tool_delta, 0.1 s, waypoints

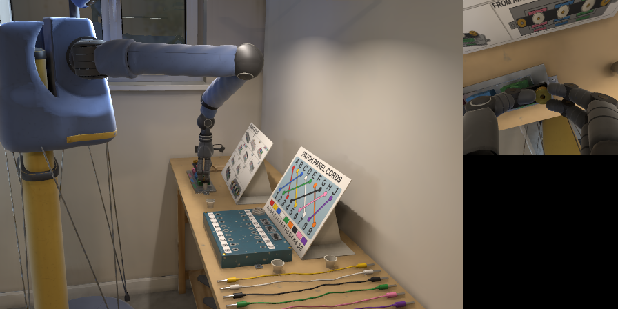R -104 647 1880, 0 100 -1, -12 -1 -99, 17, tips 0 -20 158, 15 20 159, -15 20 160. Base. Camera 1566, 1 27 96, 100 -2 0

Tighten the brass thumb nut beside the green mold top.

R496500500500499570486t500513493i500490495m500487494 B500500500
